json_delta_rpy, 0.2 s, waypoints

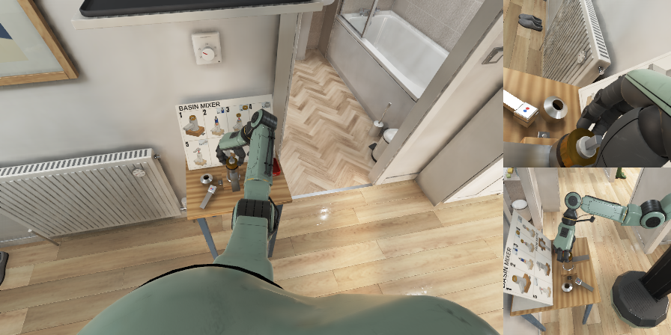R 670 -267 993, 0 0 -100, 75 67 0, 41, tips 18 26 148, 31 86 150, 8 87 149, -13 48 77. Camera 95 -37 1758, 53 -30 -80, -49 -87 0

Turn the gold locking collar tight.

{"arm": {"position": {"x": 0.6, "y": 0.8, "z": -0.1}, "rotation": {"roll": 0.0, "pitch": 0.0, "yaw": -16.5}, "grip": 0.22, "thumb": {"thumb_x": 4.0, "thumb_y": 25.0, "thumb_z": -6.0}, "index": {"index_x": -1.9, "index_y": -14.5, "index_z": -2.7}, "middle": {"middle_x": 0.0, "middle_y": -13.0, "middle_z": -3.0}, "ring": {"ring_x": 0.0, "ring_y": 0.0, "ring_z": -3.0}}}
